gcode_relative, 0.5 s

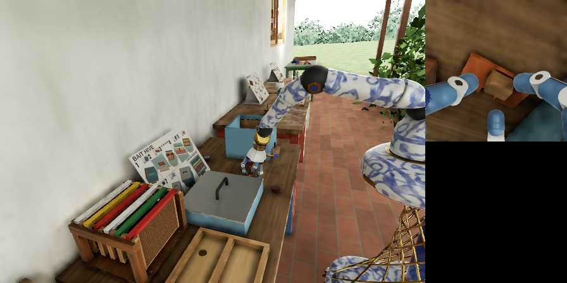R 549 -335 36, 21 -15 -97, 55 83 -1, 39, tips 0 -28 147, 24 14 147, -24 14 147. Base. Camera 736 698 649, 0 -92 -38, -100 4 -8

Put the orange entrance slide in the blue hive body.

G91 G1 X4.0 Y-2.1 Z-15.9 A0.0 B0.0 C0.0 S39.6
